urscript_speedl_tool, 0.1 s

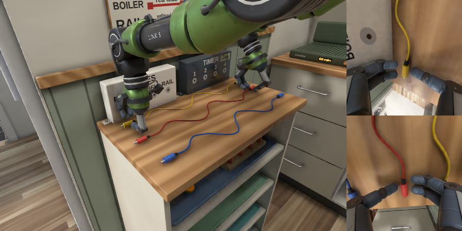R 288 332 754, 3 100 3, -63 -1 78, 24, tips 0 -20 129, 12 20 131, -12 20 131. L -141 321 532, -33 87 37, 51 50 -70, 24, tips 0 21 129, 12 -20 131, -12 -19 131. Base. Camera 332, -2 50 87, 100 4 0

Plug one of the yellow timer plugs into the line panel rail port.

speedl(in_tool([0.000, 0.000, 0.000, 0.00, 0.00, 0.00]), a=5) # right
rq_move(206) # right
set_thumb([0.000, 0.000, 0.000]) # right
set_index([0.000, 0.001, -0.011]) # right
set_middle([0.000, 0.001, -0.011]) # right
speedl(in_tool([0.002, 0.045, -0.004, -0.64, 0.00, 0.00]), a=5) # left
rq_move(206) # left
set_thumb([0.000, 0.000, 0.000]) # left
set_index([0.000, 0.000, 0.000]) # left
set_middle([0.000, 0.000, 0.000]) # left
set_base([0.000, 0.000, 0.00])
